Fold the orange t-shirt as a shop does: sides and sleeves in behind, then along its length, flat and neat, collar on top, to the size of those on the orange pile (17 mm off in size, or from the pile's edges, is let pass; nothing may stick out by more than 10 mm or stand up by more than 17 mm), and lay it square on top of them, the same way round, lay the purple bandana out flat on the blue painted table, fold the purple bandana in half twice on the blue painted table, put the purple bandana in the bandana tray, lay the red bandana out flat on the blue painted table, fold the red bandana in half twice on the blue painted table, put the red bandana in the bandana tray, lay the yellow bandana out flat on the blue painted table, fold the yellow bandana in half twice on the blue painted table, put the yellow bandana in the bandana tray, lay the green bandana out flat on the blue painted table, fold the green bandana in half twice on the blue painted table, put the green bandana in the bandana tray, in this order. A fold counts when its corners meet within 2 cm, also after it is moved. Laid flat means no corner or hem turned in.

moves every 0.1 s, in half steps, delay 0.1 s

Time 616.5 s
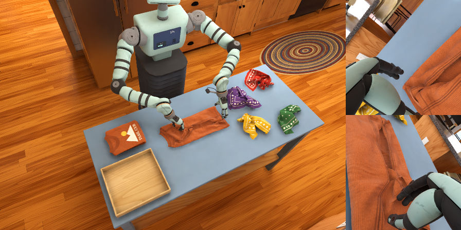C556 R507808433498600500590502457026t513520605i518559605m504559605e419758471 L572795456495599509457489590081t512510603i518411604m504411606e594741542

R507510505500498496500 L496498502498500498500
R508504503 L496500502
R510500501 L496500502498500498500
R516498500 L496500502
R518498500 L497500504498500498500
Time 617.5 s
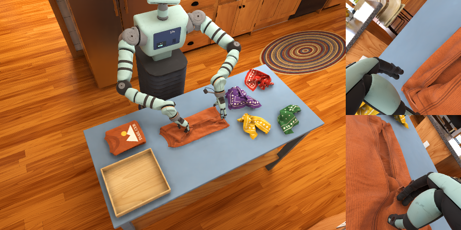C556 R516811432500600500591500458026t513520605i518559605m504559605e427761471 L571797456498600505456495590081t512510603i518411604m504411606e594743542

R522498495 L496500500498500498500
R521498493 L494500501498500498500
R517496494
R516496496 L496500502498500500500
R514496498 L494500503496500499500
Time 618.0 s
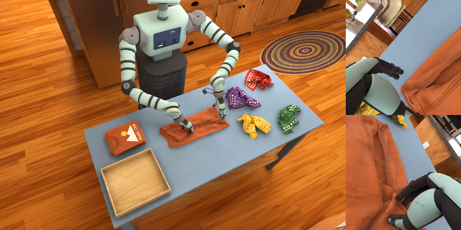C556 R522811429500600500591500458026t513520605i518559605m504559605e434760471 L570798456498600503456496590081t512510603i518411604m504411606e594744542

R508496499 L494500503
R504496500t500498500i500503500m500502500 L494500503
R500492500t500493500i500507500m500507500 L494500501498500500500
R498488502500504500500 L494500501498500498500
R496480502500508500500 L496500500
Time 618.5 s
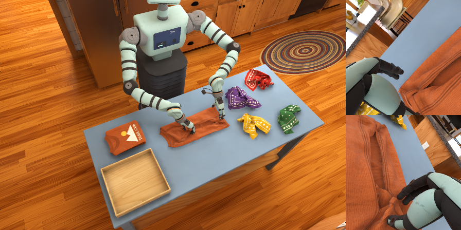C556 R524810429500600500591500458033t513517605i518563606m504563605e437760471 L569798455499600501456499590081t512510603i518411604m504411606e594745543

R494474501498510500500 L496500502
R494470501500512500500 L494500503498500500500
R494472503500514500500 L494500501
R494476503500516500500 L496500500
R494482501500514500500t500498500i500502500m500502500 L498500500
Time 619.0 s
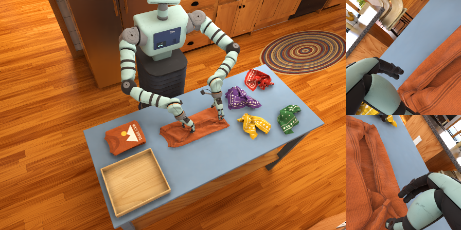C556 R522804429500600500585500448040t513513605i518566605m504566605e434758469 L568799455500600500456500590081t512510603i518411604m504411606e593745542

R492488501500514500500t500492500i500508500m500508500 L496500500
R490492501500514500500t500487500i500513500m500513500 L496500500
R488496501500516500500t500483500i500517500m500517500 L496500500
R486496500500518500500t500486500i500513500m500513500 L496500500
R484494500500518500500 L494502501
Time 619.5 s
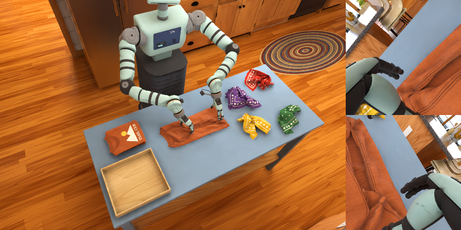C556 R520802428500600500577500436069t512499605i518581606m504580606e433757469 L567800455500600500456500590081t512510603i518411604m504411606e593746542

R484494500500518500500 L494502501
R482496500500520500500 L494502501
R482496500500520500500 L494502501
R482496500500520500500 L494502499
R482496500500520500500 L496502499
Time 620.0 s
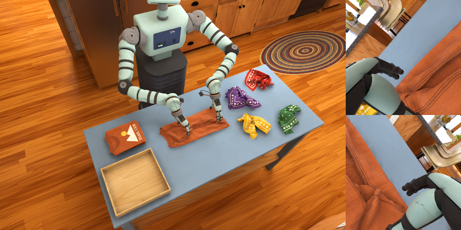C556 R515802428500600500563500423079t512493604i518585606m504585606e430758469 L566802454500600500456500590081t512510603i518411604m504411606e592747541

R482496500498518500500 L496502500
R482496500498516500500 L494502501
R484496500500516500500 L494500501
R486496502500514500500 L496500500
R488496501500512500500 L496500500
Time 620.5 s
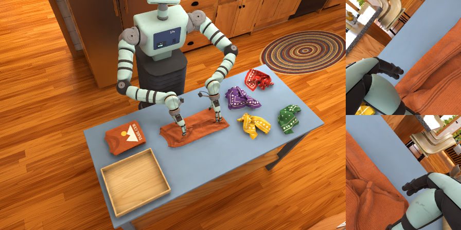C556 R511802427501600499549499413079t512493604i518585606m504585606e427759470 L564803454500600500456500590081t512510603i518411604m504411606e590748540

R490496501500510500500 L496500500
R492496501500506500500
R494496503500504502500 L498498502
L498498502
hold
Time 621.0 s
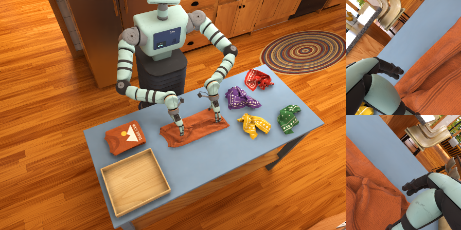C556 R509801427500600500543500410079t512493604i518585606m504585606e426759470 L564804453500600500456500590081t512510603i518411604m504411606e590748540

hold
R500502502t500497499i500503499m500504500 L500500502
R500506502t500496499i500504499m500505500 L500506502
R500512502 L500512502
R502520504 L500518502
R502524504 L500522502
